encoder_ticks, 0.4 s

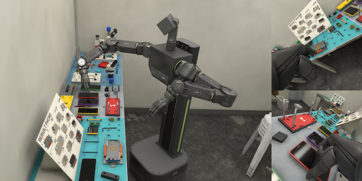R joints 89 60 -114 67 141 -67 -79, 503 -356 68, -20 6 -98, 31 95 -1, 59, tips 7 -7 103, 17 29 61, 4 101 103, -12 102 97, -16 28 52. L joints 127 101 -119 138 75 -66 26, 386 322 207, 0 0 -100, -97 25 0, 81, tips 13 10 103, 18 -89 104, 3 -90 105, -11 -90 102, -24 -88 86. Torso joints 687. Base. Camera 1209 1215 1016, -52 -71 -48, -83 56 7
3059,2727,751,2815,3656,1284,1148,59,7,-7,103,17,29,61,4,101,103,-12,102,97,-16,28,52,3498,3198,689,3619,2906,1295,2345,81,13,10,103,18,-89,104,3,-90,105,-11,-90,102,-24,-88,86,687,0,0,2048

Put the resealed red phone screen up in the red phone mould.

3002,2697,764,2771,3667,1306,1120,60,7,-7,104,17,29,60,4,101,103,-12,102,98,-16,29,52,3498,3197,689,3619,2906,1295,2345,81,13,10,103,18,-89,104,3,-90,105,-11,-90,102,-24,-88,86,687,0,0,2048
